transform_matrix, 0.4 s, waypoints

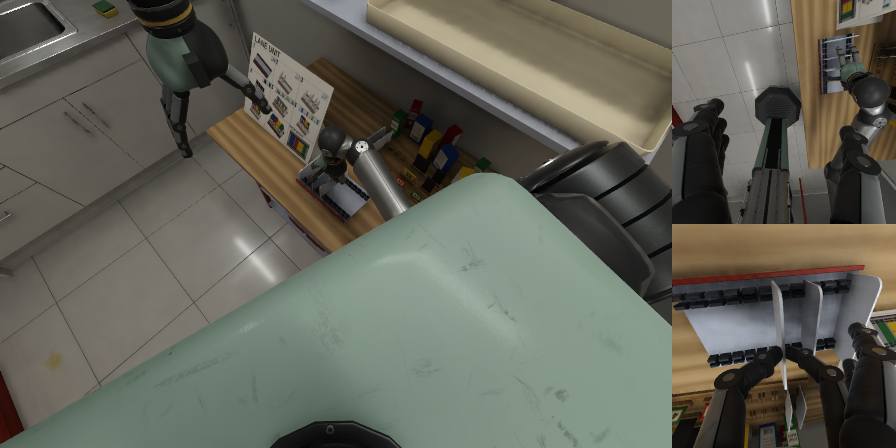R 540 -285 92, 19 -11 -98, 95 26 15, 0, tips 0 -10 144, 23 78 145, 0 6 146, -23 78 145. L 484 -39 503, 0 0 -100, 0 -100 0, 126, tips 0 76 145, 23 -74 147, 0 -74 147, -23 -74 147. Base. Head -31 66. Camera 106 -32 820, 35 -21 -91, -52 -86 0
right matrix: -0.237 0.953 0.187 0.540 0.959 0.260 -0.114 -0.285 -0.157 0.152 -0.976 0.092; gripper: 0.000; thumb: 0.000 -0.010 0.144; index: 0.023 0.078 0.145; middle: 0.000 0.006 0.146; ring: -0.023 0.078 0.145
left matrix: 1.000 0.000 -0.002 0.484 0.000 -1.000 0.002 -0.039 -0.002 -0.002 -1.000 0.503; gripper: 0.126; thumb: 0.000 0.076 0.145; index: 0.023 -0.074 0.147; middle: 0.000 -0.074 0.147; ring: -0.023 -0.074 0.147
base: 0.000 0.000 0.000
head: -0.543 1.151

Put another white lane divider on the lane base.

right matrix: -0.242 0.948 0.206 0.541 0.957 0.269 -0.113 -0.286 -0.163 0.170 -0.972 0.086; thumb: 0.000 0.000 0.140; middle: 0.000 -0.010 0.138
